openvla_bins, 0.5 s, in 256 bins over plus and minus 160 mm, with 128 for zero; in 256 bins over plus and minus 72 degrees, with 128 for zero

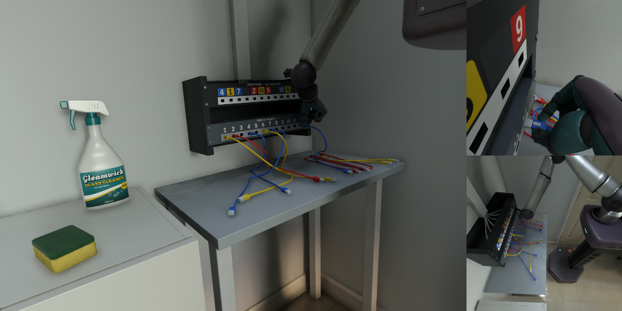R 279 -124 960, -16 76 63, 88 -18 44, 1, tips 16 36 125, 16 60 126, 7 45 63, -10 43 56, -22 42 51. Base. Camera 1031, -8 -98 -20

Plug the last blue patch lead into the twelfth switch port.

124 127 134 128 128 128 0 128 122 129 128 134 130 128 128 128 128 128 128 128 128 128 128 128 128
